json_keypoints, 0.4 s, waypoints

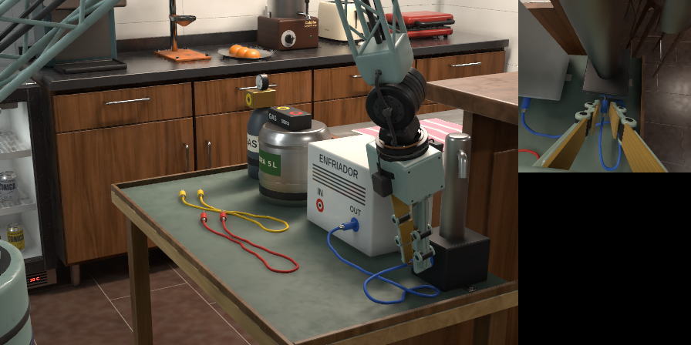R 861 32 68, 28 14 -95, -1 -99 -15, 25. Camera -10 -1033 651, 43 85 -30, 89 -46 -1
{"arm": {"points": [826.8, 15.1, 181.8, 861.0, 54.1, 71.2, 860.7, 9.2, 64.6]}}

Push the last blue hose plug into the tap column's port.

{"arm": {"points": [796.5, 16.9, 178.5, 830.7, 55.4, 67.8, 830.4, 10.5, 61.4]}}
